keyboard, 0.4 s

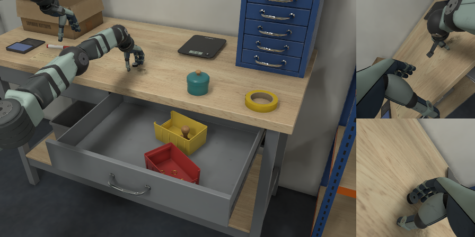R -197 687 1377, 1 100 1, 43 -1 90, 55, tips 13 5 105, 17 74 105, 3 70 105, -11 72 102. L -397 493 1243, 0 100 0, -41 0 -91, 81, tips 13 10 103, 18 -89 104, 3 -89 105, -11 -90 102. Camera 852, -1 57 82, 100 1 0

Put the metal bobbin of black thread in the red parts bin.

R> a1 s1 x32 thumb 0 11 0 index 0 -13 0 middle 0 -13 0 ring 0 -14 0
